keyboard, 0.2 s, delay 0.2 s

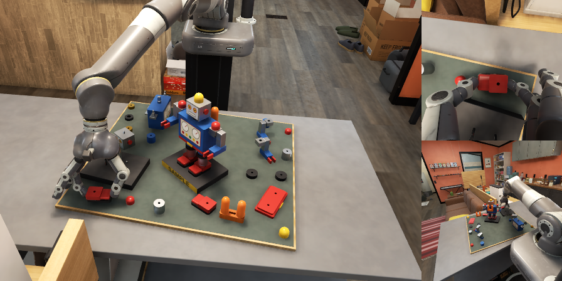R -271 696 673, 0 95 -31, -100 0 1, 58, tips 0 -40 176, 30 103 172, 0 41 178, -30 103 174. Base. Camera 752, 3 60 80, 100 -5 0

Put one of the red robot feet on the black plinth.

> a13 r39 w22 q16 x15 index 0 -3 2
